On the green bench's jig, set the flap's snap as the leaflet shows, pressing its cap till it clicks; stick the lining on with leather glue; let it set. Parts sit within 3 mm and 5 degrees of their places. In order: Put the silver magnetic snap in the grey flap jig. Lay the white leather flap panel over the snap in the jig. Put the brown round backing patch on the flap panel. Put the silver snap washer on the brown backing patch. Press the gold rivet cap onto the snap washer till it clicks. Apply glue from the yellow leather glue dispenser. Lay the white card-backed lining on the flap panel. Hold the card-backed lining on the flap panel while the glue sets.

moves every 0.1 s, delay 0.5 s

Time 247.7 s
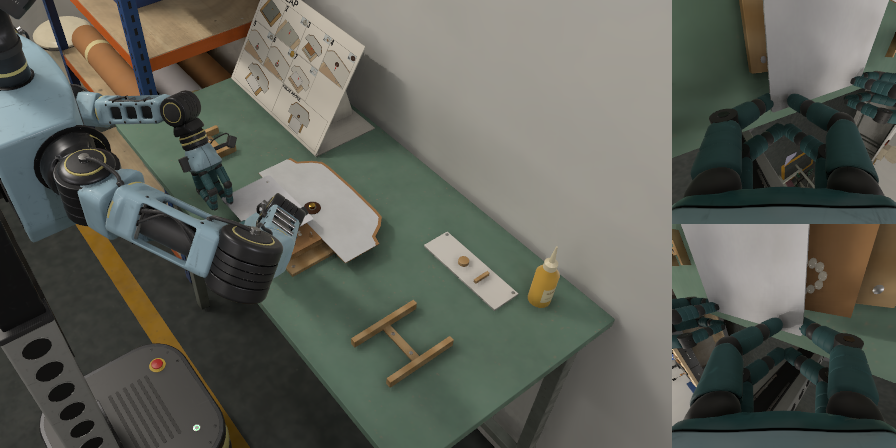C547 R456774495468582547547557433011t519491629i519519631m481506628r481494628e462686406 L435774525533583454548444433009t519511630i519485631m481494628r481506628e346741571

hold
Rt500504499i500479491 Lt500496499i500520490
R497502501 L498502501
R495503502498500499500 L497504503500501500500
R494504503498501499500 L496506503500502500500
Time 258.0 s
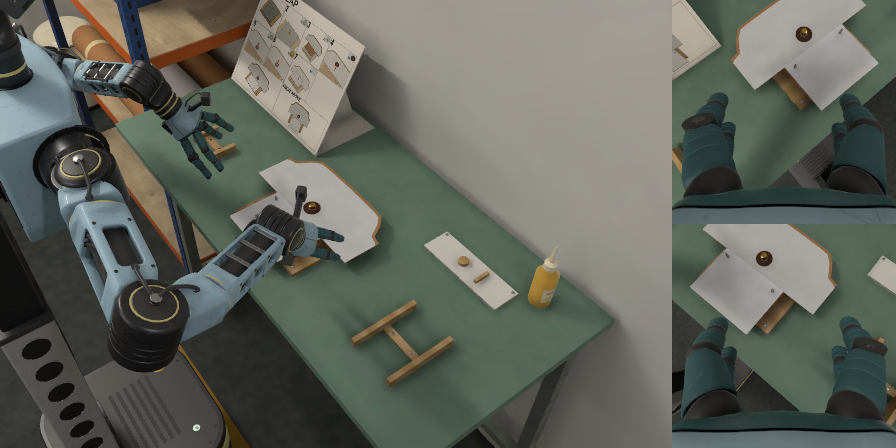C547 R482750477516579559597500475111t519434631i519566631m481566631r481434631e435684382 L433751546562579495492500400112t519566631i519434631m481434631r481566631e337728590

hold
R498499501 L498500501
hold
hold
hold
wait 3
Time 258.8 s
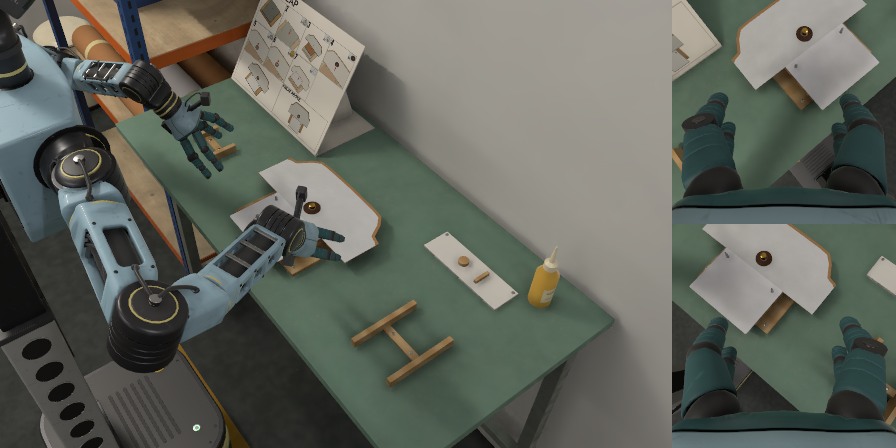C547 R482750477515579559597500474111t519434631i519566631m481566631r481434631e435684382 L432751547561579495492500400112t519566631i519434631m481434631r481566631e337727590

hold
hold
hold
hold
hold
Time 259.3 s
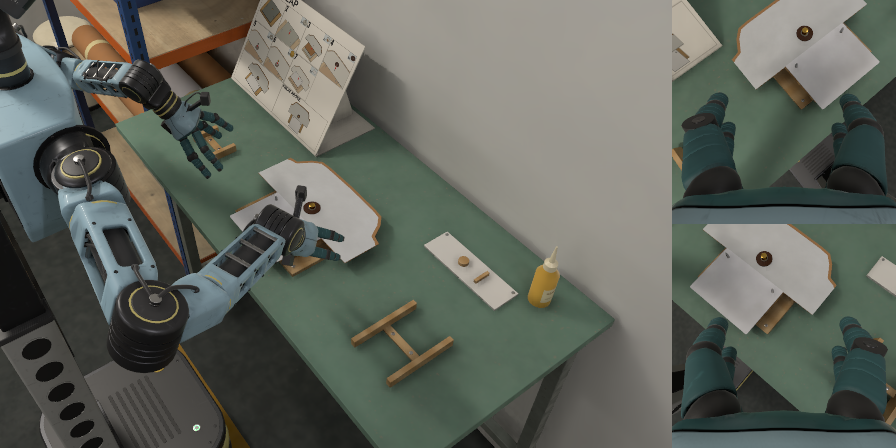C547 R482750477515579559597500474111t519434631i519566631m481566631r481434631e435684382 L432751547561579495492500400112t519566631i519434631m481434631r481566631e337727590

hold
hold
hold
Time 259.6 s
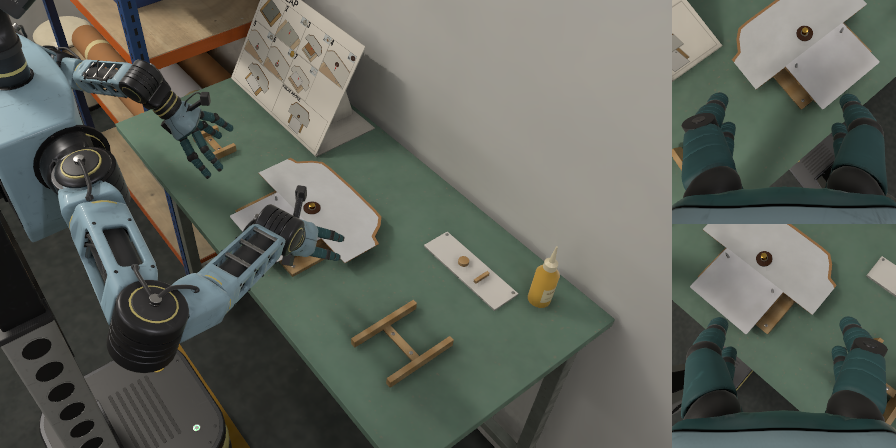C547 R482750477515579559597500474111t519434631i519566631m481566631r481434631e435684382 L432751547561579495492500400112t519566631i519434631m481434631r481566631e337727590

hold
hold
hold
hold
hold
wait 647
done
